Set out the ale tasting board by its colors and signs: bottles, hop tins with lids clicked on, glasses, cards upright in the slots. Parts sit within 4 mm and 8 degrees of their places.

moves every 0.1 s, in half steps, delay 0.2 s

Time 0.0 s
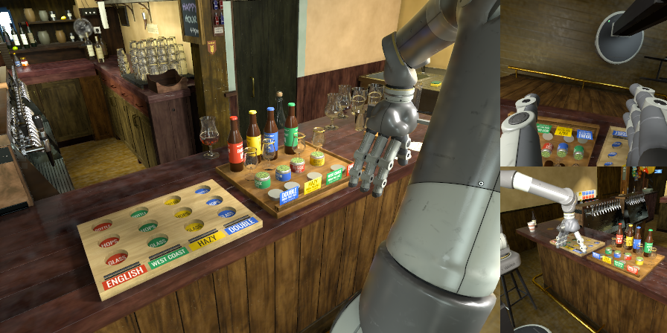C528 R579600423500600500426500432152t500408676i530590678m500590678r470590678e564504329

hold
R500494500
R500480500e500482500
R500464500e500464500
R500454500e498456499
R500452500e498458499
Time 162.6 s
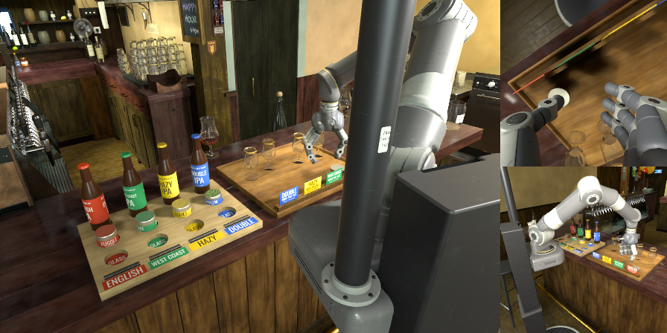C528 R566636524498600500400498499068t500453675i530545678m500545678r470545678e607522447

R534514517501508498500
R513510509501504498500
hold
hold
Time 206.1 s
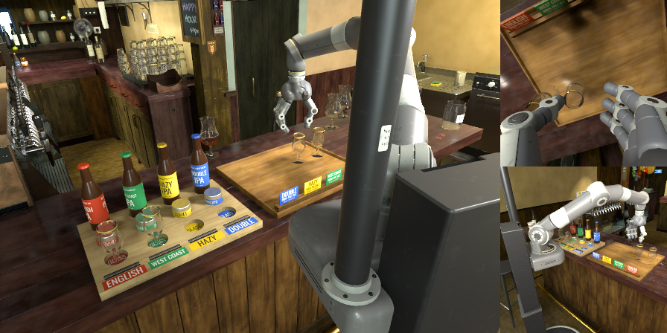C528 R540615550500600500401500484066t500454676i530544678m500544678r470544678e583529463

R503502504
hold
hold
hold
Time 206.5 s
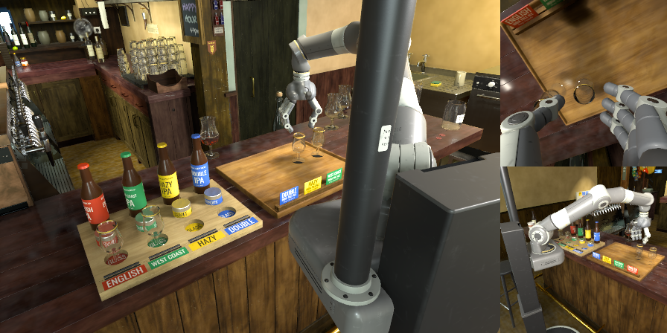C528 R544617554500600500401500488066t500454676i530544678m500544678r470544678e582532465

hold
hold
R498500499
R498500499
hold
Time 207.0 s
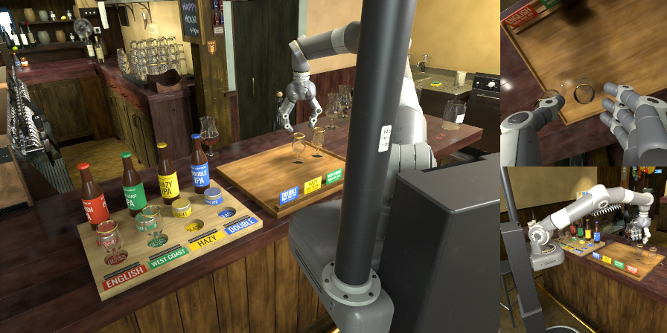C528 R543617554500600500401500488066t500454676i530544678m500544678r470544678e582532464

hold
R498514499
R496532500
R496550503
R497564501
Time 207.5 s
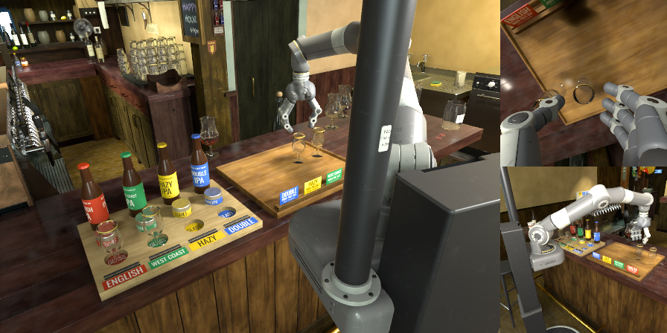C528 R543618554500600500401500488066t500454676i530544678m500544678r470544678e582533465

R498570499e512534513
R500564500t500504500i500497500m500496500r500497500
R502550501t500503499i500498500m500499500r500499500
R500534500t500503500i500497500m500497500r500497500
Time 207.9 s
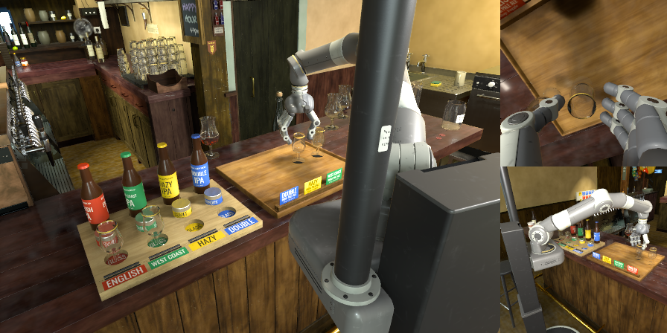C528 R542631554500600500401500488066t500454676i530544678m500544678r470544678e583539467

R499516497t500503500
Rt500506499i500496499m500496499r500496499
Rt500501500i500499500m500499500r500499500
Rt500499500
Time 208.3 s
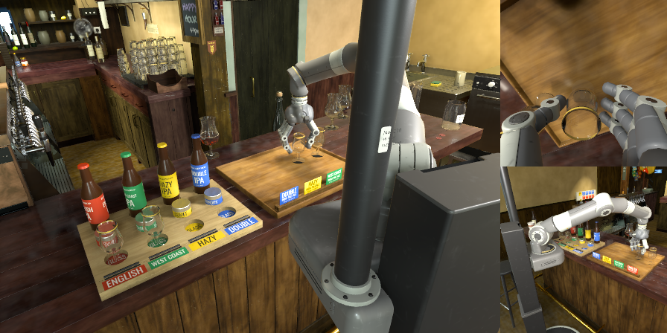C528 R542639554500600500401500488061t500457676i530541678m500541678r470541678e583542469

hold
Rt500504500i500496500m500496500r500496500
Ri500495500
Ri500495500m500495500r500495500
Rt500505500i500495500m500495500r500495500
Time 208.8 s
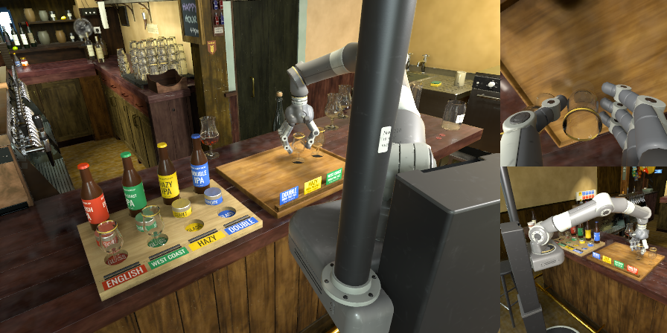C528 R543639554500600500401500488058t500459676i530540678m500540678r470540678e584542469

Rt500499500i500495500m500501500
Rt500499500i500495500m500501500r500496500
Ri500495500r500496500
Ri500495500r500496500
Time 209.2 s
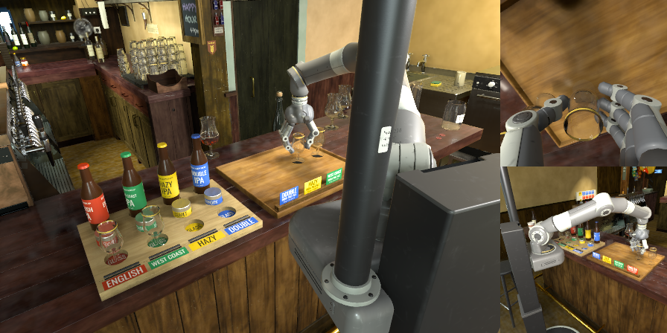C528 R543639554500600500401500488051t500462676i530533678m500537678r470534678e584542469

Ri500495500r500496500
Ri500495500r500496500
Ri500495500r500496500
Ri500495500r500496500
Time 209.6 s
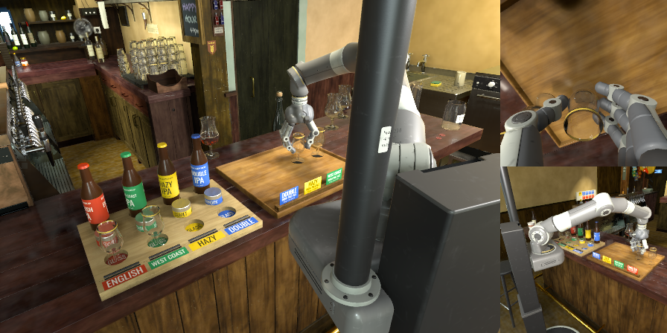C528 R543639554500600500401500488053t500461676i530528678m500538678r470530678e584542469

Ri500495500r500496500
Ri500495500r500496500
Ri500495500r500496500
Ri500495500r500496500
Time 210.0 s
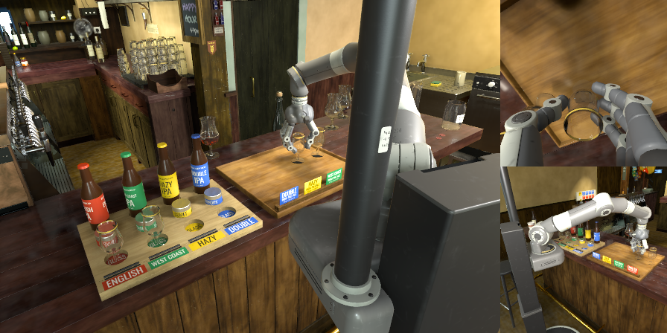C528 R543639554500600500401500488053t500461676i530522678m500538678r470525678e584542469

Ri500495500r500496500
Ri500495500r500496500
Ri500495500r500496500
Ri500499500r500501500
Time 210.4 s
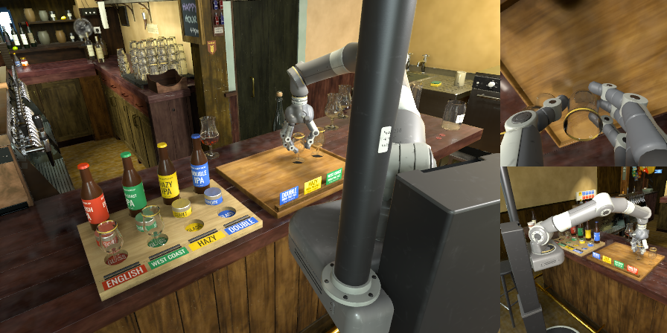C528 R543639554500600500401500488053t500461676i530516678m500538678r470521678e584542469

Rt500505499i500499499m500498500r500499500
Rt500509498i500498498m500496499r500498499
Rt500511498i500496498m500495499r500495498
Rt500508498r500496498
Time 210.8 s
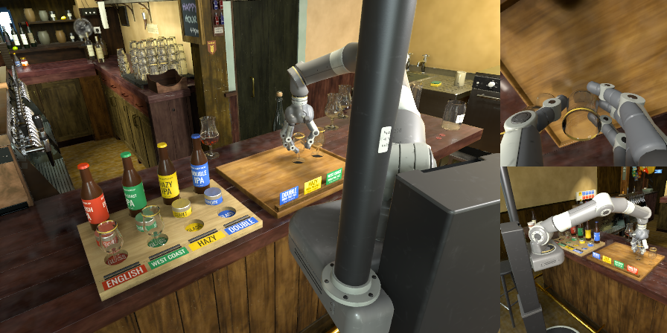C528 R543639554500600500401500488054t500460676i530514679m500538678r470520678e584542469

Rt500508499i500495499r500495499
hold
Rr500495499
R500496500i500495498
R498482499t500509498m500496499
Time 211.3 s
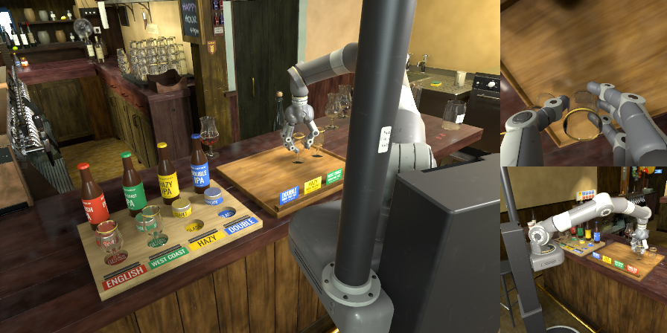C528 R543639554500600500401500488050t500462676i530514678m500536678r470519678e584542469

R493466492t500510498i500494498m500495499r500494498
R479468471500492500500
R464478448500484500500
R449488427500478500500
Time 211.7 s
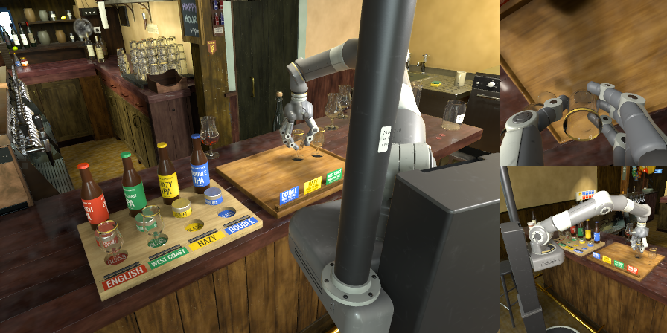C528 R541635553500600500401500487049t500462676i530514678m500535678r470519678e583540468

R440494416500474500500e513460475
R435496411499472502500
R438498410497474501500
R436498409498474499500
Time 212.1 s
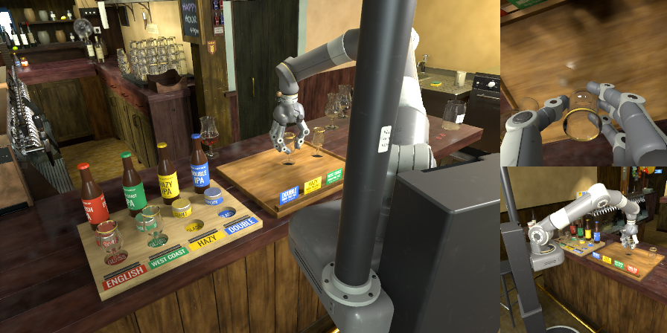C528 R529633536500600501405500469049t500462676i530514678m500535678r470519678e585531462

R435496411500472500500
R435496411499472502500e491478487
R437498412497474501500e489484490
R437498412497474501500e482484491
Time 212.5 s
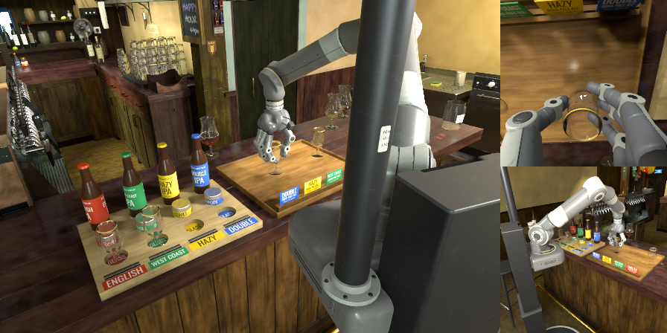C528 R515632516500600501414501450049t500462676i530514678m500535678r470519678e584523458

R435496411498472499500e478484491
R436496409500472500500
R436496409499474502500
R437496412497474501500
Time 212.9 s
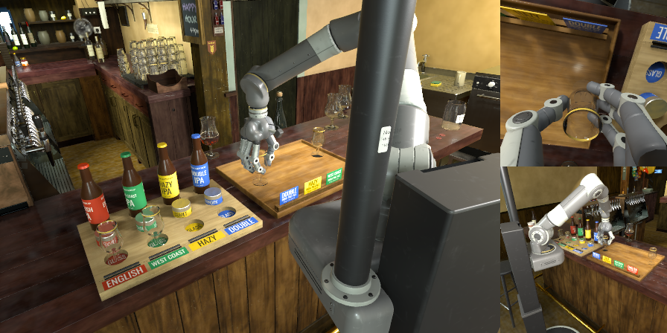C528 R501632496500600500426501433049t500462676i530514678m500535678r470519678e580519455

R436498414498474499500
R435498411500472500500e461496502
R436498409499472502500
R434496413499474502500
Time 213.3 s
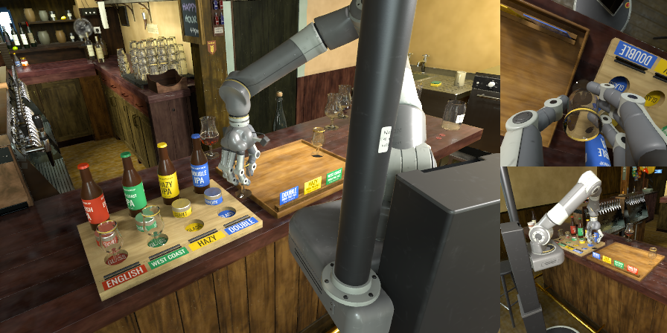C528 R486631476501600500441501419049t500462676i530514678m500535678r470519678e571515454

R430496417498474499500
R423498421498472499500e436512506
R418498427499472502500e434518507
R422496438499474502500
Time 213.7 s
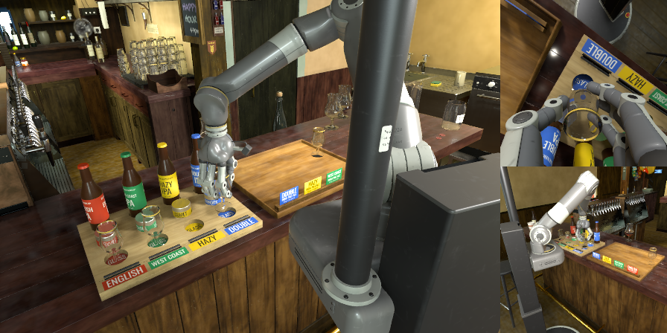C528 R471631457501600500460500408049t500462676i530514678m500535678r470519678e560515454

R428500448499478502500
R447510467500486500500
R472518484500492500500
R491514495
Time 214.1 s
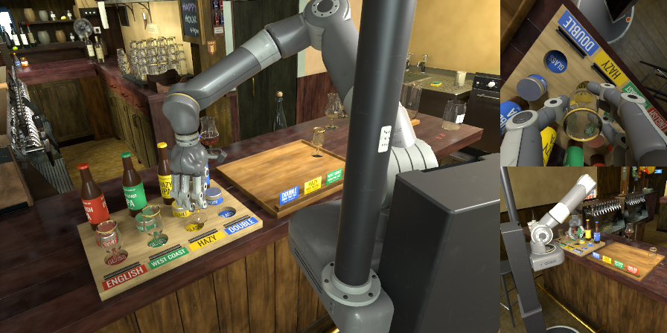C528 R454631444500600500477500403049t500462676i530514678m500535678r470519678e544519454

hold
R503498499
hold
hold
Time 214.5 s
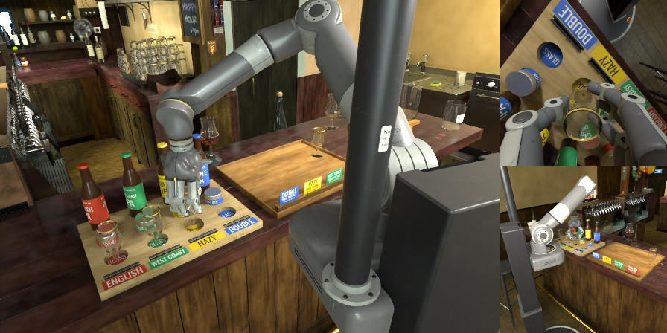C528 R452633443500600500480500402049t500462676i530514678m500535678r470519678e539521455

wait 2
R500500500
R502504501
R502510501
R500516500
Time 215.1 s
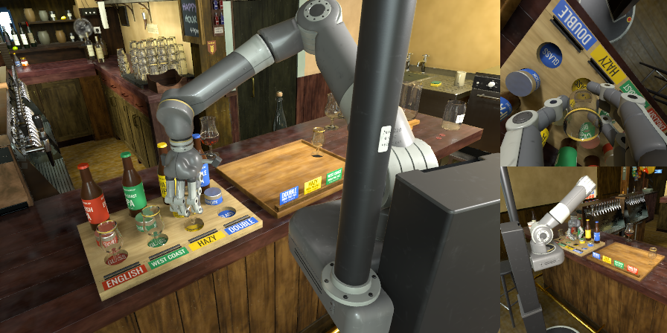C528 R452634442500600500479500402049t500462676i530514678m500535678r470519678e540521455

R500520500
R500518500
R500510500
hold
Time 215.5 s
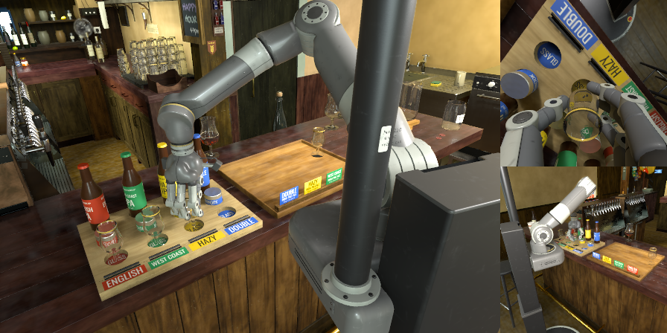C528 R452637443500600500480500402049t500462676i530514678m500535678r470519678e539522456

hold
R502500501t500508499i500496499m500497500r500496499
Rt500503500i500499500m500499500r500499500
Rt500499500i500501500m500501500r500501500
Rt500498500i500502500m500502500r500502500
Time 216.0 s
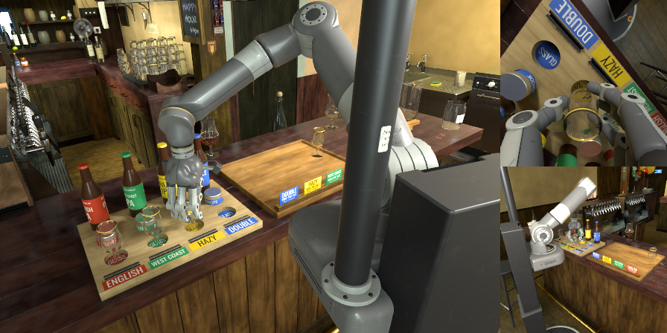C528 R452638443500600500479500402049t500463676i530514678m500535678r470519678e538523456

Rt500496500i500503500m500503500r500503500
Rt500496500i500504500m500504500r500504500
Rt500488500i500522499m500512500r500520500
Rt500491500i500525499m500509500r500522499
Rt500496500i500523499m500505500r500520499
Rt500502500i500513500m500498500r500509500
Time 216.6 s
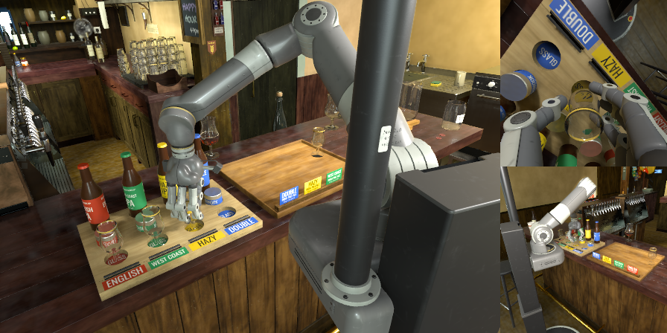C528 R452638443500600500479500402060t500457676i530521678m500541678r470526678e538523456

R500496500i500505500r500502500
R500480500m500497500e510494498
R500458500e517484493
R502430501e522468482
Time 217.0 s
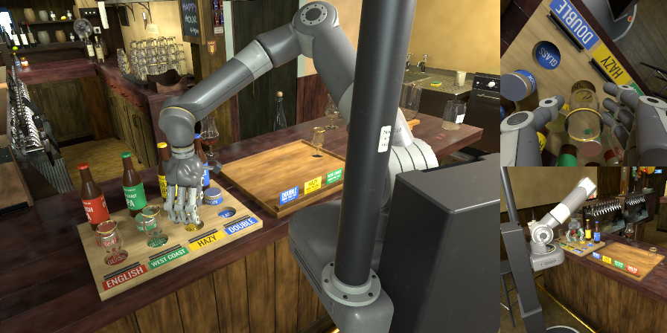C528 R452638443500600500480500402068t500454676i530543678m500545678r470544678e539523456

R506414505e530460477
R528430530502508501500e547464481
R552456557502518501500
R568480575499524502500
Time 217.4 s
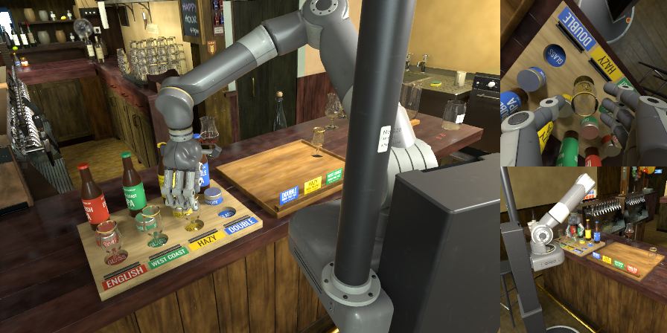C528 R453624443500600500479500402066t500454676i530543678m500544678r470544678e544517452

R572492579499526502500
R573498577500526500500
R572498579500524500500e561496499
R572498579502524501500e559498498
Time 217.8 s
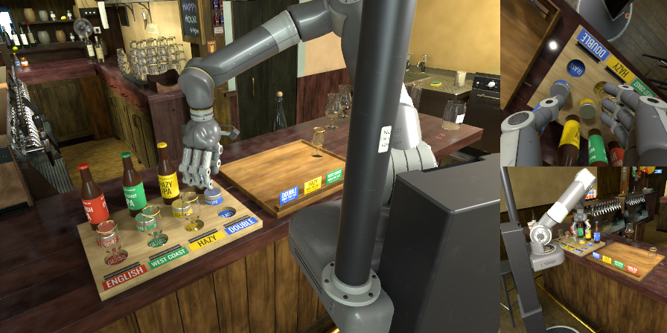C528 R466618458498600501464500407066t500454676i530543678m500544678r470544678e559512450

R572500579502526501500e552498495
R572498579502526501500e547498492
R570496578502524501500e544500493
R572498579502524501500e540502496
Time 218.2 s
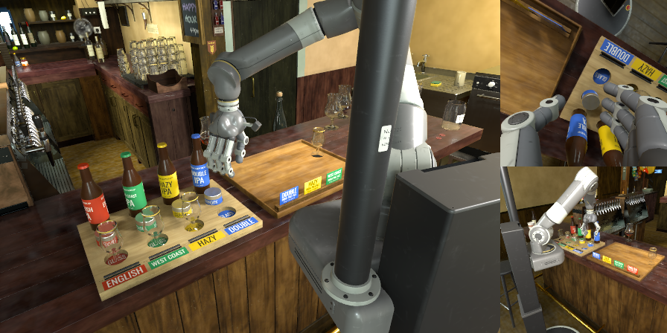C528 R482617476497600502446500416066t500454676i530543678m500544678r470544678e572511450

R572498579502526501500e536504496
R572498579502526501500e533506497
R570498578502524501500e530510499
R571498576503524499500e526510502
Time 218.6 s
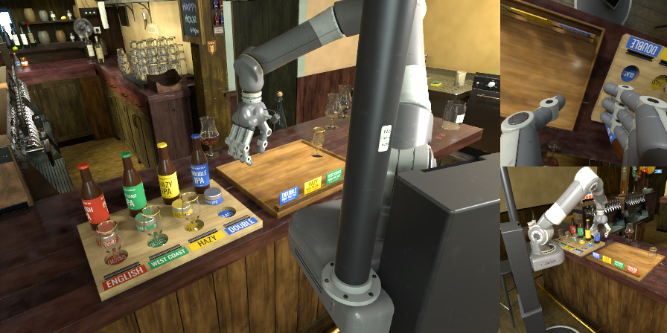C528 R498617494496600503431500428066t500454676i530543678m500543678r470544678e582511448

R572498579503526499500
R572498579503526499500
R570498578502524501500
R570498578502524501500
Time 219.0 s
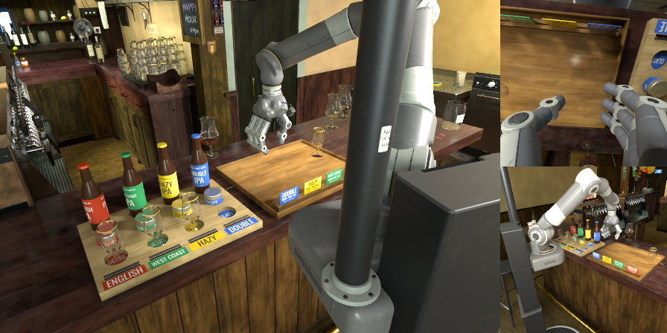C528 R514616511497600505418500443066t500454676i530543678m500543678r470544678e588514449

R572498579503524499500e515522514
R570498578503524499500e514524516
R570498578503526499500e509526518
R570498578504526500500
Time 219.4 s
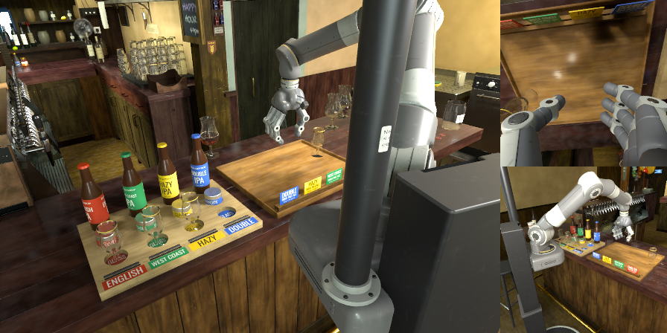C528 R530616529497600506409500459066t500454676i530543678m500543678r470544678e592518451

R568498577503524499500
R570498578503524499500
R570498578504526500500
R568498575504524500500
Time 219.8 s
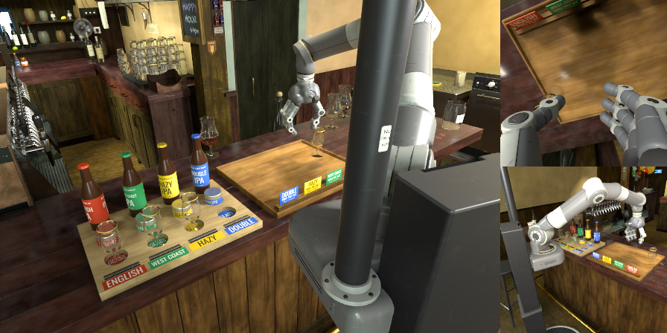C528 R546615547498600508402500478066t500454676i530543678m500543678r470544678e593524456

R562498567503522499500e489548530
R544506549503516499500e494542526
R525514531503508499500e495526515
R510508512
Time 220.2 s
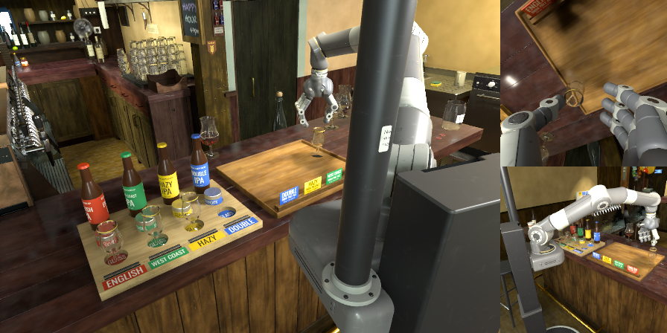C528 R561615563499600509400500496066t500454676i530543678m500543678r470544678e590534463

R502502501
hold
R500500500500502500500
hold
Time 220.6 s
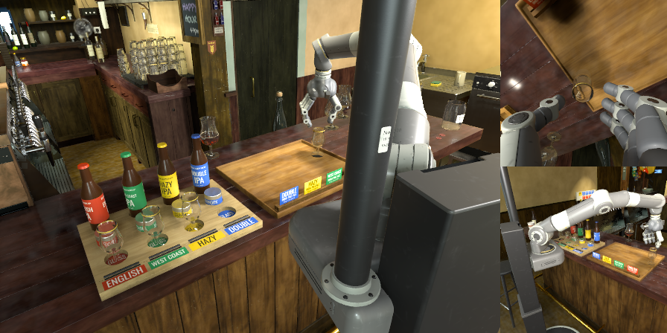C528 R565617567500599510400500500065t500454676i530543678m500543678r470544678e590538465

hold
hold
R502514501
R501532503
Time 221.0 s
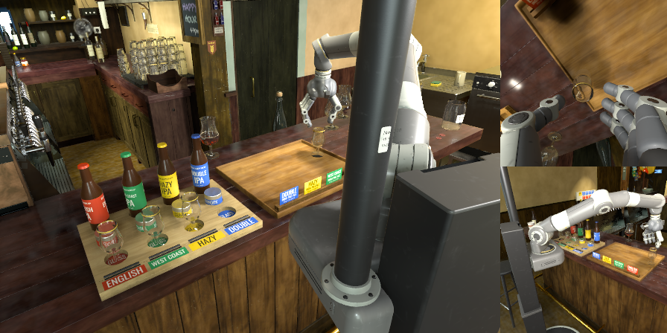C528 R565617567500599510400500501065t500454676i530543678m500543678r470544678e590538465

R499552502
R500564500
R501568498
R500562500t500503499i500497500m500497500r500497500
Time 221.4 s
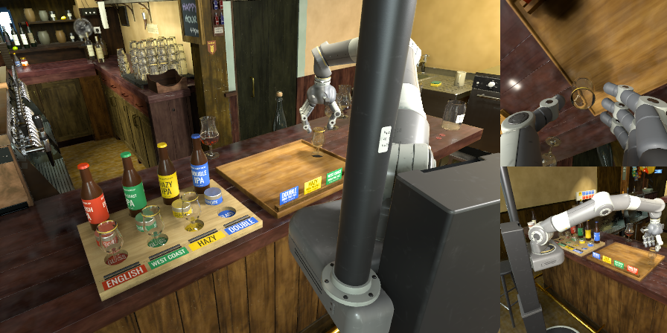C528 R565625567500600510400500501065t500454676i530543678m500543678r470544678e590540466

R498550499i500499500m500499500r500499500
R498534499t500503500i500497500m500497500r500497500
R500516500t500503500i500499500r500499500
Rt500501500r500498500
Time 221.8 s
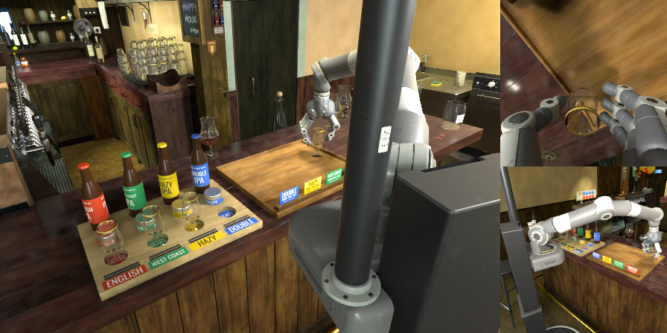C528 R565638567500600510400500501062t500456676i530542678m500542678r470542678e591546468

Ri500499500
hold
Rt500504500i500496500m500496500r500496500
Rt500505500i500495500m500495500r500495500
Ri500495500m500495500
Rt500505500i500495500m500495500r500495500
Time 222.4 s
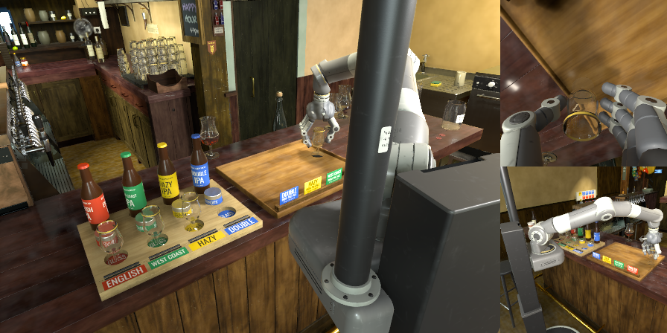C528 R565639568500599510400500501058t500458676i530540678m500540678r470540678e591546468

Rt500499500i500495500m500499500r500495500
Rt500499500i500495500r500495500
Ri500495500r500495500
Ri500495500r500495500
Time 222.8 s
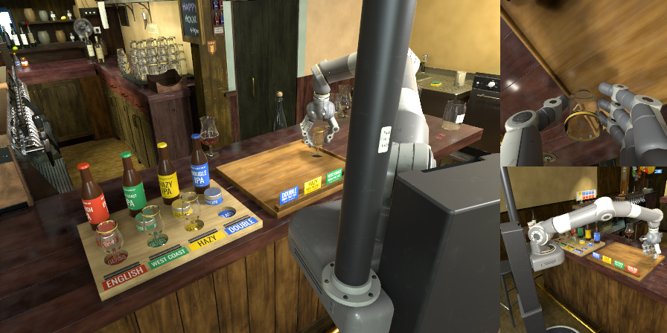C528 R565639568500599510400500501051t500462676i530534678m500537678r470534678e591546468

Ri500495500r500495500
Ri500495500r500495500
Ri500495500r500495500
Ri500495500r500495500
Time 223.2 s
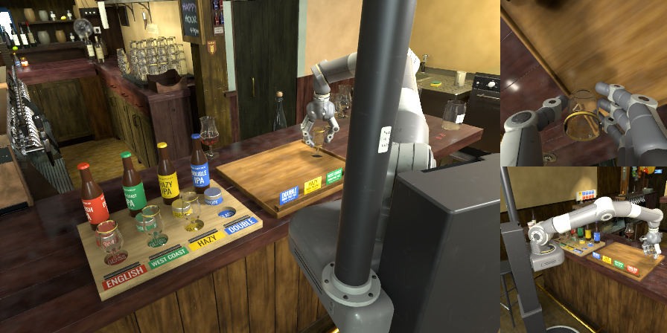C528 R565639568500599510400500501053t500460676i530528678m500537678r470528678e591546468

Ri500495500r500495500
Ri500495500r500495500
Ri500495500r500495500
Ri500495500r500495500
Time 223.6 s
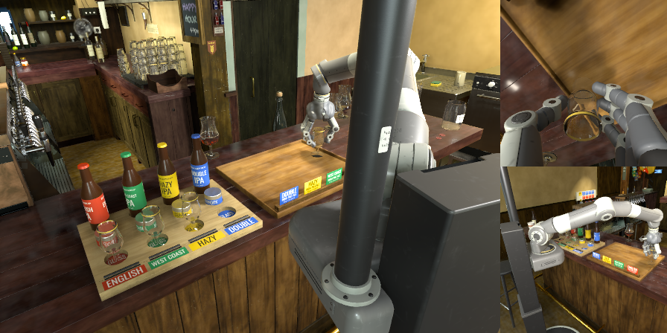C528 R565639568500599510400500501053t500460676i530522678m500537678r470523678e591546468

Ri500495500r500495500
Ri500495500r500495500
Rt500501500i500499500r500499500
Rt500506499i500499499m500497499r500499499
Rt500510498i500498498m500495499r500498498
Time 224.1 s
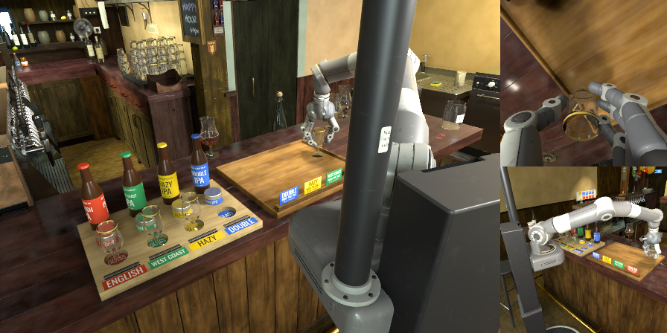C528 R565639568500599510400500501053t500459676i530516678m500536678r470517678e591546468

Rt500512498i500496498m500495499r500496498
Rt500510498
Rm500495499r500495498
Ri500495498
hold
Ri500495499r500495499
R498498499
R499482497
R495468493500498500500e506484492
R480468474500494500500
